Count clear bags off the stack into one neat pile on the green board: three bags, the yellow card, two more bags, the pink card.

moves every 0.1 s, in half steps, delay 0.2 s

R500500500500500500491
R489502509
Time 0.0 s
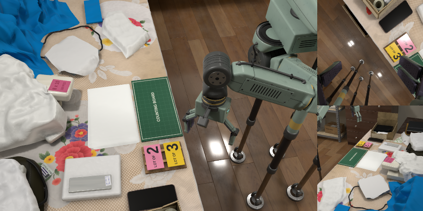C550 R539703390503599489412508546120e623670394

R472506523500502500481
R452512538499508502500
R436516550497516503483e448496491
R426520556496522505500e442496492
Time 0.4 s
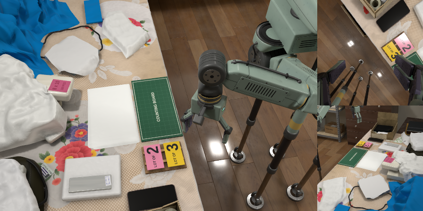C550 R535703393503599488412508547104e620670393

R425520558496528507484e440502491
R430518555495532509500e446510491
R435518552495534509486e452512492
R441518545497534510500e456514494
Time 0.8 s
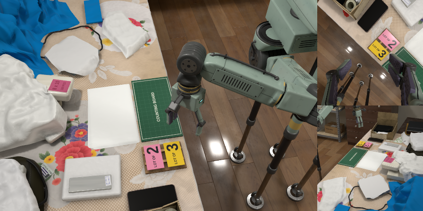C550 R520707405497599486422507562082e608670392

R444518542497534510484e460514495
R446518543495534509500
R444518544495534509485
R444520544495534509500
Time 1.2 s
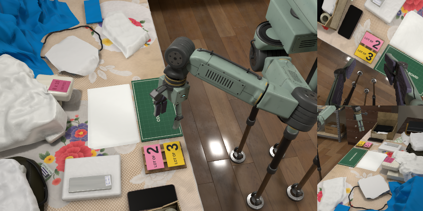C550 R507711414487598485439504579064e598672390

R444522544495532509487
R441524547495532509500e453512503
R435528552497532510500e448514506
R430534555497530510500e441518508
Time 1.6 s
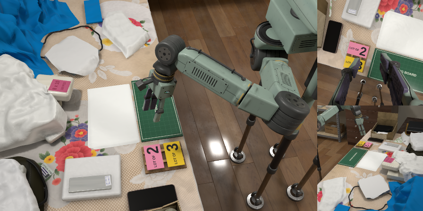C550 R495716424478596485460505591046e587676390

R427540558498526508500
R430544555496518505500
R436546550499510504500
R449544539
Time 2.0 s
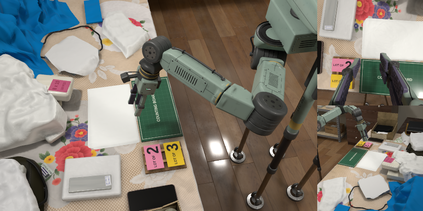C550 R480723436470595488479505598046e574679392

R463540529
R481526515e478502510
R492512506e495498503
hold
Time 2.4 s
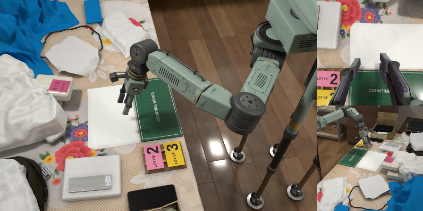C550 R470733444469594489482506598046e561684396

hold
R501502496
R505514483501500496500
R509530467503500488500
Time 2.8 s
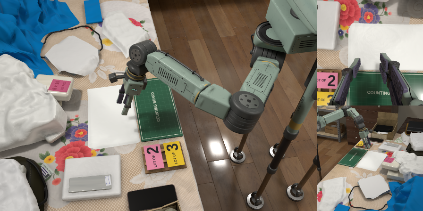C550 R470733444468594489482505598046e561684396

R512542458509500477500
R514548458511500470500
R513556462512500466500
R511562468511500468500e477526508
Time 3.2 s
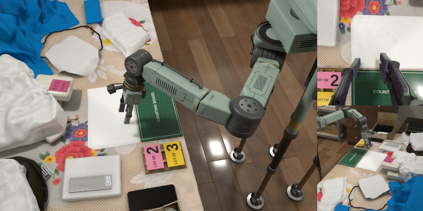C550 R472741436483598494483503598046e561689395

R508560479507500477500
R505546491503500490500
R502528494501500496500
R501510498
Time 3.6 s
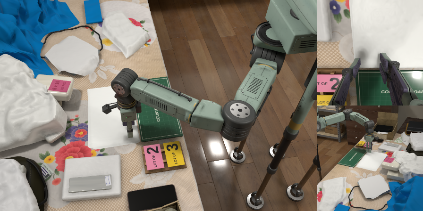C550 R474752432499600500483500599046e558693396

hold
hold
hold
R500502500
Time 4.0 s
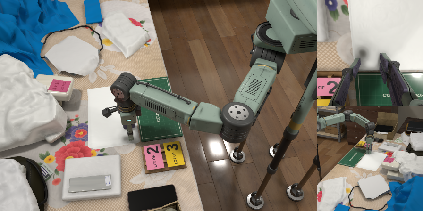C550 R474755431500600500483500599046e557695396

R500506500
R500508500
R500506500
R500506500
R500508500
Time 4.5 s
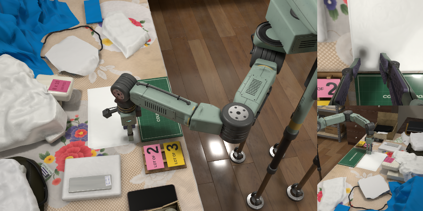C550 R474756431500600500483500599046e557696396

R500508500
R500500500
hold
hold
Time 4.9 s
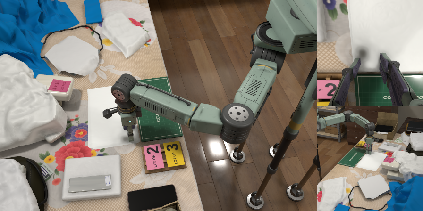C550 R474756431500600500483500599046e558696396

hold
hold
hold
R500502500
R500504500
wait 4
R500502500
hold
hold
hold
R500502500500500500490
R500502500500500500490
R500502500500500500490
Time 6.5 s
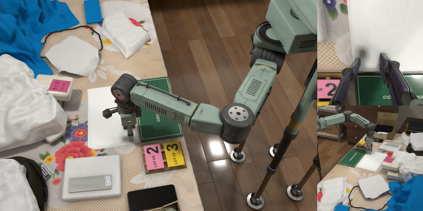C550 R474756431500600500483500599046e558696396

R499502498500500500490
hold
R500502500
R500504500498500499490
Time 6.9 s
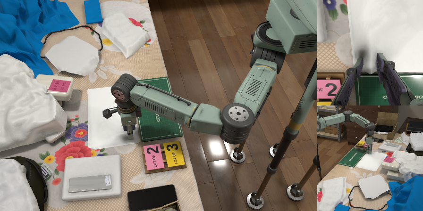C550 R474756431500600501483499599032e558696396

R500506500498500499490
R500506500500500500490
R500506500501500498490
R501506498501500498490
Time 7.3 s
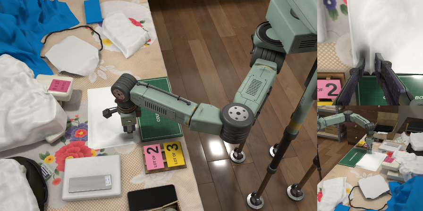C550 R474756431499600500483500599020e558696396

hold
R500506500500498500497
hold
R500506500500500500497
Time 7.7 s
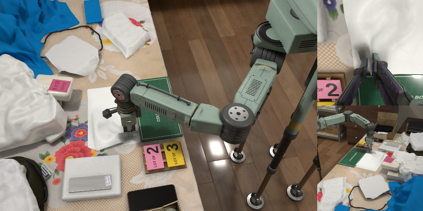C550 R474756431500600500483500599009e557696396

hold
hold
R500502500
R501482502
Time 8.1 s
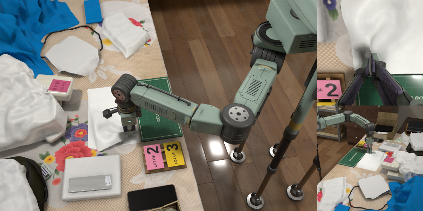C550 R474756431499600500483500598004e558697396

R501460504
R503432511e496464505
R505412520e498452508
R506408531499500504500e500450508
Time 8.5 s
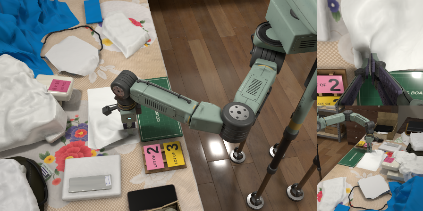C550 R474748432499600500483500598004e557693396

R507408540500500508500e504452507
R509406548501500511500e504456507
R512410553501500513500e506458508
R511416557502500515500e506460508
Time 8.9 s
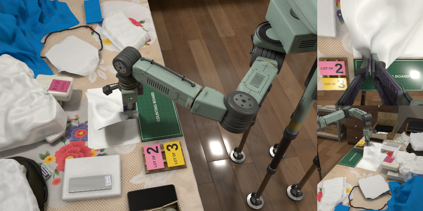C550 R476731439495600500483499598004e558685398

R511420562502500515500e505460510
R513422564502500515500e502460513
R514424568501500517500e500462515
R517428571502500515500e497460518
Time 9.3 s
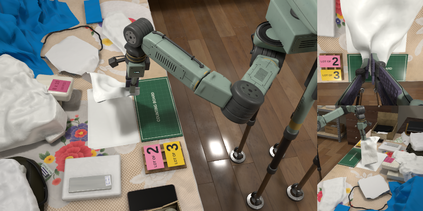C550 R478711453483599501483496598004e559674400

R518432574501500513500e491460523
R518434576501500511500e487458530
R518440576502500509500e475474530
R515454565500500506500e463494527
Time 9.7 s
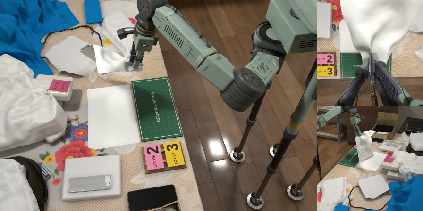C550 R482696469473596501483494598004e558665405

R512466553
R506482529
R504494509
hold
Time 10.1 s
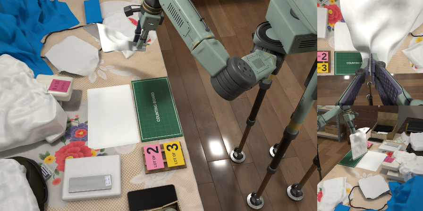C550 R485688480470595501484494598004e552663410

hold
hold
hold
hold
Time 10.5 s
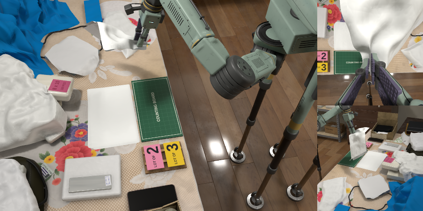C550 R485688480470595501484494598004e552662410

R510496522501500498500
R525492549500502494500
R541492574498504485500e468472545
R550494585499506475500e461468557
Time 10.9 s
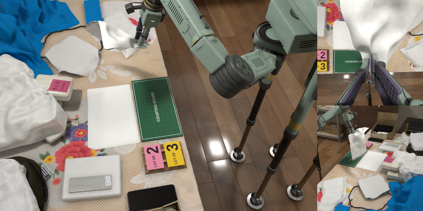C550 R486688483471596501484494598004e551662411

R561500586499506468500e458474561
R567508578499506468500e462486554
R564522545499506475500e478500525
R557532506499504483500e498512491
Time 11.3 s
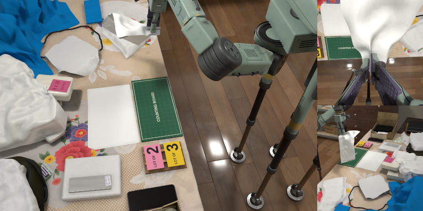C550 R498687500489599501487498599004e544656422

R545544459e520528454
R532550426501500496500e538544428
R525550407e550552419
R520548402e558554423
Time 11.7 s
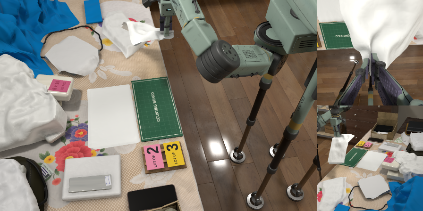C550 R509695499499600500489500599004e543658421

R517548399e563556427
R516548401e577536435
R516550403e589522442
R517554403e592526449
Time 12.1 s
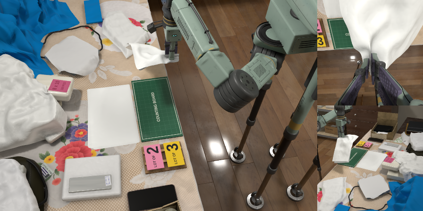C550 R514706475500600501489499599004e559672401

R516558407e593520458
R515564411e587524465
R514572421e571542470
R512584431e557556475
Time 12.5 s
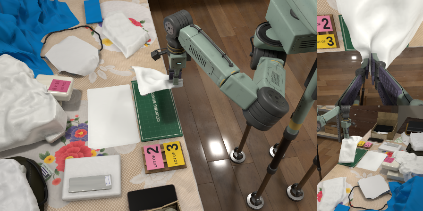C550 R517717458500600501489499599004e574675393

R509592446e545558480
R508600459e536562483
R506600473e526554489
R503590484
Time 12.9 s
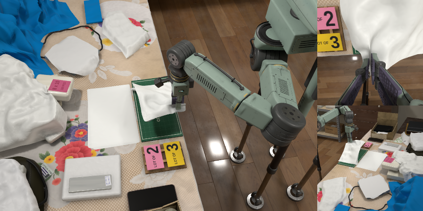C550 R519736444500600501489499599004e587686388

R502574492
R501552496499500502540
R501528498499500502540
R500510500500500500540
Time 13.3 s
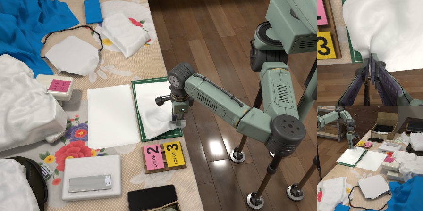C550 R520755441500600500489500599005e592698386

R499502502500500500540
R499502502500500500538
hold
hold
